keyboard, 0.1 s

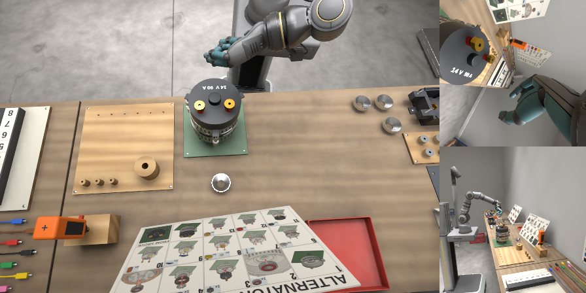R -4 386 362, -66 48 58, -66 0 -75, 21, tips 13 16 104, 13 63 106, 5 36 62. Base. Camera 674, 1 94 35, 100 -1 0

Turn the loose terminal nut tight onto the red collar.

esc
